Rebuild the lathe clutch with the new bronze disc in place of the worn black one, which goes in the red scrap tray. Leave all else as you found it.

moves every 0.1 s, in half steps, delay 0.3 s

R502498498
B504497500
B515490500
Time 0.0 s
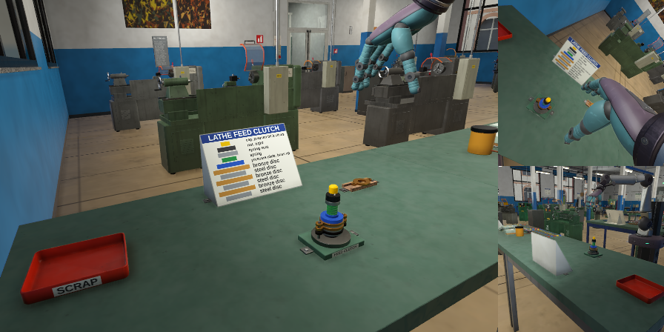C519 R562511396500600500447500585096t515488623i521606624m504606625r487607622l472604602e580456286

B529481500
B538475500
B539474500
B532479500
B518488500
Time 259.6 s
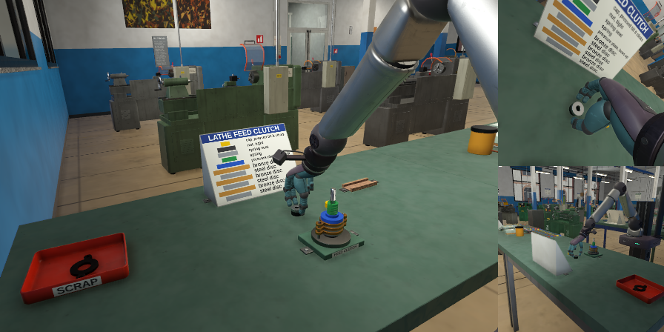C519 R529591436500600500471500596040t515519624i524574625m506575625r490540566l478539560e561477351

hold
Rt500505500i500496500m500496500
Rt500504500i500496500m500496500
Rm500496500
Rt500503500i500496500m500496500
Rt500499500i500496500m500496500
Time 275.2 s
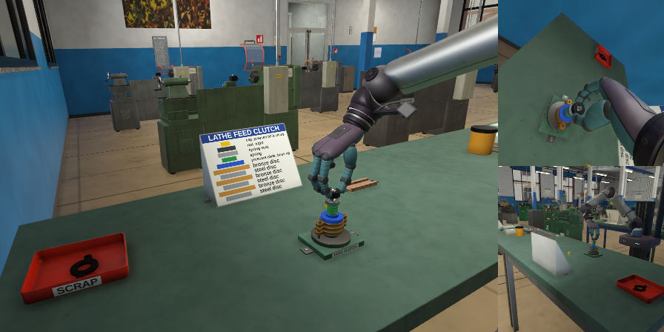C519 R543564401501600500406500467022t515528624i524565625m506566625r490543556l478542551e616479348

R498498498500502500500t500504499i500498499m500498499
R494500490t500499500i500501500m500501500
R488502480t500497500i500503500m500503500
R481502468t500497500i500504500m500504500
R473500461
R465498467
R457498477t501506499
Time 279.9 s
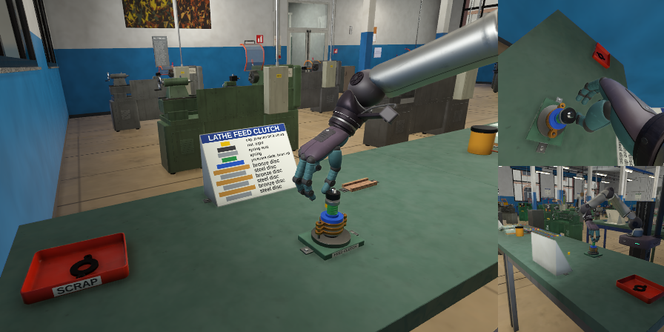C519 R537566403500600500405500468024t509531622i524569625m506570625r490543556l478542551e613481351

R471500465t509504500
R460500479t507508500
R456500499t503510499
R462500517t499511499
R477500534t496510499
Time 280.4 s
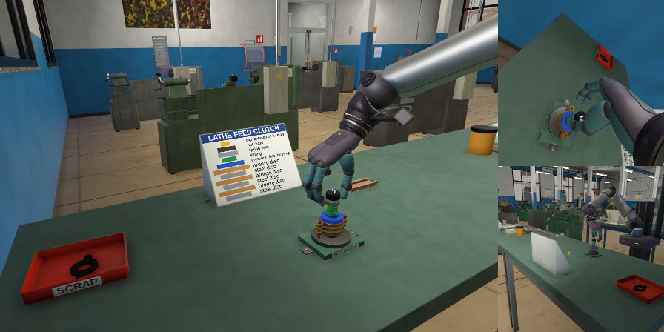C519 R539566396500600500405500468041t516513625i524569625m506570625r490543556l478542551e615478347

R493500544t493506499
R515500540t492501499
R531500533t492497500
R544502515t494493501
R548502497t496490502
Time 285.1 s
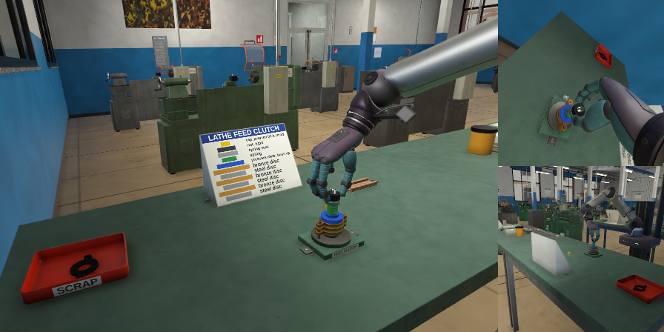C519 R543566400500600500405500468030t514523625i524568626m506569625r490541558l478541553e616479348

R456500489t501505499r499501503l500500502
R456500507t499508499r500500502l500500502
R465500525t496508499r500500502
R479500540t493507499r500500502l500500502
R501500546t491503499
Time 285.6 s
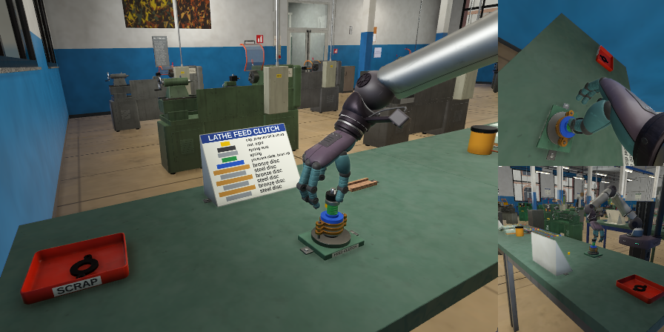C519 R536566395501600500405501468040t520516625i524572626m506571625r490540564l479538557e613477347

R521502540t491498500
R537502527t493495501
R546500509t496492502
R546500489t499490502
R537500471t503490502
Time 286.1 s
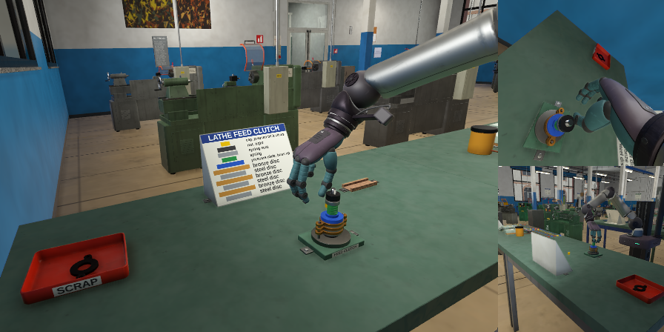C519 R534566402500600500405500468027t513530622i524572626m506571625r490540566l479539559e611480352

R519502458t506493501
R499502454t509497501
R481500462t509502501
R465500473t507505500
R456500491t503507500
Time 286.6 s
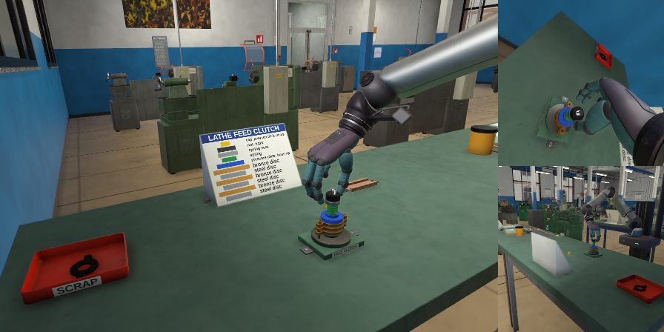C519 R541567399500600500405500468042t509515624i524572626m506571625r490540566l479539559e615479348

R454500509t500509499
R463498529t497508499
R475498547t494507499
R499500556t492503499
R527502551t494500500
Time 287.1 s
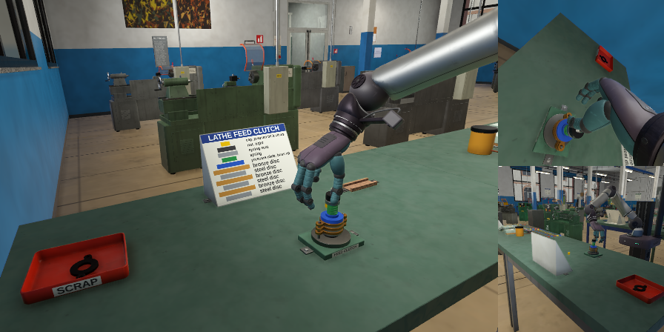C519 R534567395501600500405500468036t522520625i524572626m506571625r490540566l479539559e612478348

R549500531t498498500
R562498503t500497500e536504485
R558496485
R543496473
R525496477
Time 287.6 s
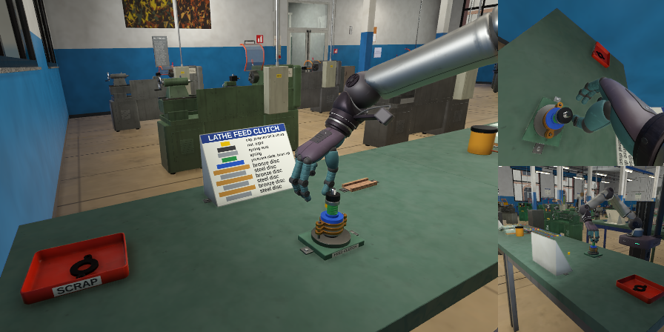C519 R536567405500600500405500468032t514524624i524572626m506571625r490540566l479539559e611481354

R510498484t500500501
hold
hold
Rt501505500i500493500m500496500
Rt501506500
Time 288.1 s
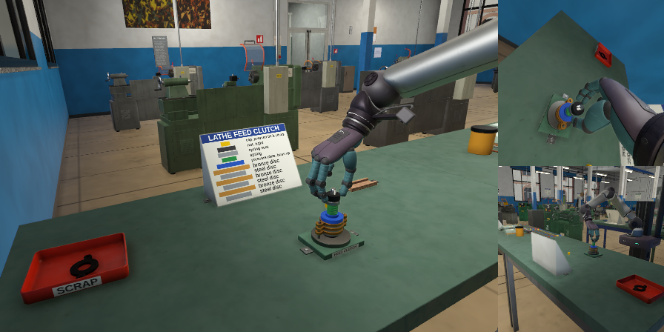C519 R543566401500600500405500468034t515522624i524572626m506571625r490540566l479539559e616480349

Rm500496500
Rt500506498i500495498m500498499
Rt501518494i499490496m500493497r500500497l500501498
Rt502518494l501500497
Rt502519494i498490497m500493498r500500497l501501497
Rt503523492i498487496m500491497r500500497l501501497
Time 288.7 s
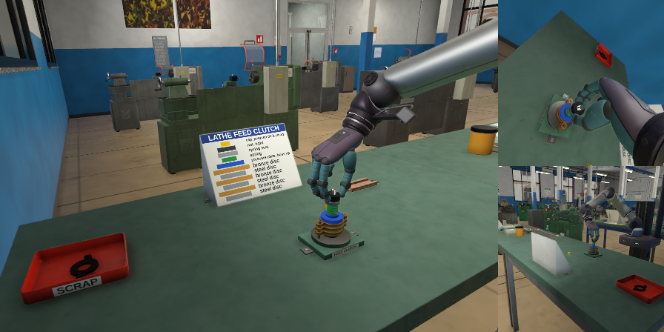C519 R543566401500600500405500468024t515527624i524565625m506567624r490540566l479539559e616480349

Rr500500497
Rr500500497l500500498
Rt502522493i498488497r500500497l500500498
Rt502520493i498489497m500493497l500500498
R500498496t502518495m500494498r500501497l500501498
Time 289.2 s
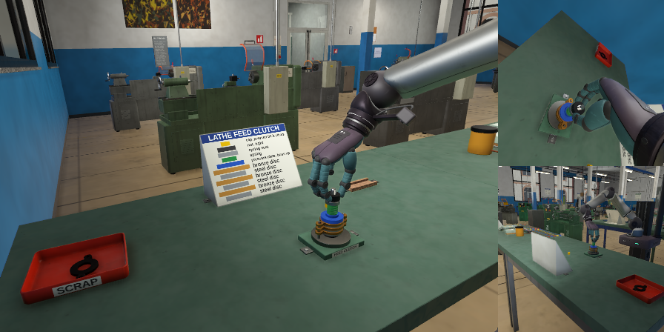C519 R543567401500600500405500468021t515529624i524565625m506565624r490540561l479540555e616480349

Rt502516496i498491498m500495499
Rt501511497i498494498m500497499
R500496496t501504499i500498499m500499499r500500501l500500501
Rt500499500i501501500m500501500r500499501l500499501
R500496498t500497500i501503500m500503500r500499501
Rt500496500i500505500m500505500
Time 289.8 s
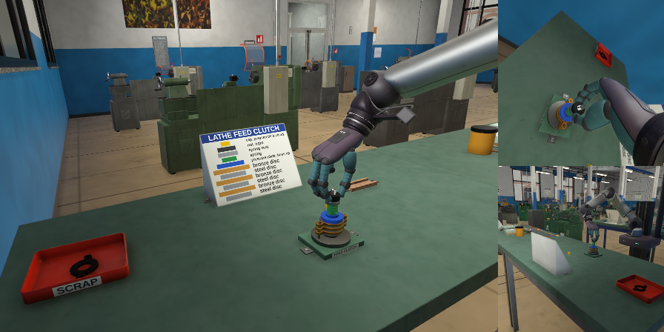C519 R543566401500600500405500468023t515528624i524565625m506566624r490541557l478541552e616480349

hold
Rm500501500r500500502l501500502
Rt500499500i499501500r500500504l500500502
R500500496i499501500m500500501r500499503l500501504
R496500488m500501501r500500502l500500503
R490502478r500500502l500500503
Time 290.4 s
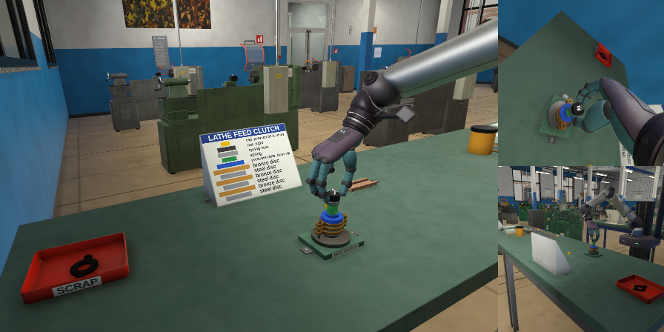C519 R543566401500600500405500468032t515523624i525570625m506571624r491540559l479540553e616480349

R483502468
R475500463r500500502
R463500469r500500502l500500501
R456500479t501505500r499500502l501499501
R454500499t500507499l501499501
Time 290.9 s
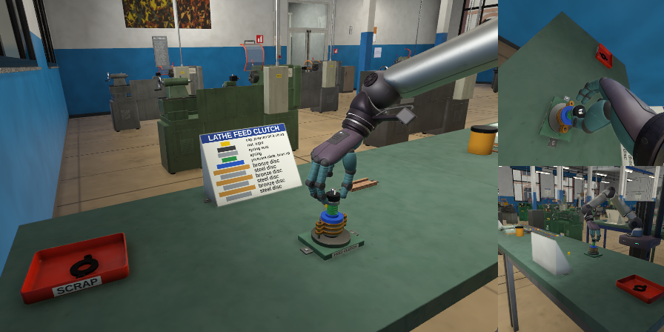C519 R542567399500600500405500468035t514521624i524571625m506571625r491540563l478540558e616479348

R458500519t497509499
R469500539
R485500552t492504499
R511500552t493499500
R535500543t496497500
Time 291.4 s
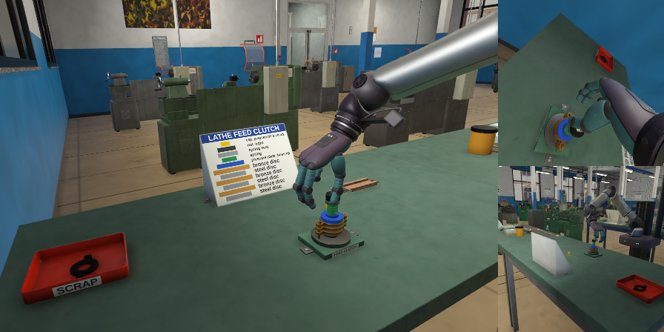C519 R534567395501600500405500468034t521523624i524571625m506571625r490540566l479539559e613478349

R552498519t500496501
R558498495t502497501
R548496479
R535496473t501499500
R518496480
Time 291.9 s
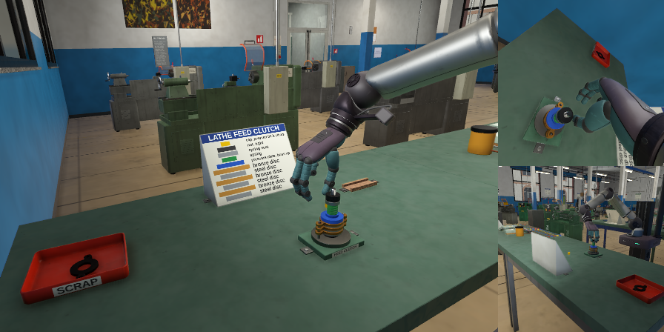C519 R536567405500600500405500468032t513525624i524571625m506571625r490540566l479539559e612482353

hold
hold
Rt500505500i500496500m500495500
hold
Rt500505500i500496500m500495500
